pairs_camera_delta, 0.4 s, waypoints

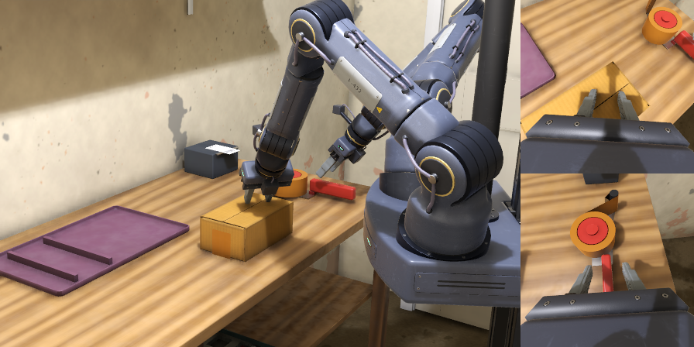R 178 -11 2019, -53 64 56, 54 -25 80, 55. L -5 54 1753, -20 56 81, 96 -7 28, 39. Base. Camera 691, 2 -95 -31

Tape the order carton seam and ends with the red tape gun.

R: position x=-18 y=+43 z=+23 rotation rx=+3.9 ry=-1.9 rz=+6.0 | L: position x=+0 y=+5 z=+0 rotation rx=-0.7 ry=-0.2 rz=-0.3 grip=+1
